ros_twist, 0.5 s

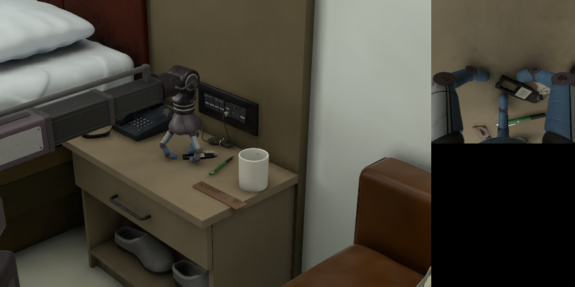R 612 -505 500, 0 0 -100, 16 -99 0, 50, tips 0 -33 133, 28 17 132, -28 17 132. Camera -1244 -699 1431, 90 5 -43, 5 -100 -1

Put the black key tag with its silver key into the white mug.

twist: {linear: {x: 0.001, y: -0.001, z: -0.002}, angular: {x: 0.00, y: 0.00, z: 0.00}}
gripper: {position: 0.024}
thumb: {thumb_x: 0.000, thumb_y: 0.027, thumb_z: -0.002}
index: {index_x: -0.025, index_y: -0.016, index_z: -0.002}
middle: {middle_x: 0.026, middle_y: -0.016, middle_z: -0.002}
